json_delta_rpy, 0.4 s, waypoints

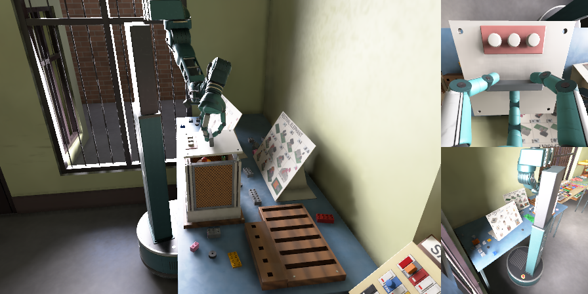R 40 -549 1103, -3 3 -100, 71 71 0, 42, tips 0 -40 152, 35 20 153, -7 4 150. Base. Camera -323 -1527 1565, 34 83 -44, 93 -38 -1

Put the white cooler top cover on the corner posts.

{"arm": {"position": {"x": 1.3, "y": -0.1, "z": -11.6}, "rotation": {"roll": 1.0, "pitch": 1.3, "yaw": 0.0}, "grip": 0.18, "thumb": {"thumb_x": 0.0, "thumb_y": 2.5, "thumb_z": -0.5}, "index": {"index_x": -2.9, "index_y": -1.5, "index_z": -0.6}, "middle": {"middle_x": 13.4, "middle_y": -7.1, "middle_z": -8.8}}, "base": {"forward": 0.1, "left": 0.0, "turn_left": 0.0}}
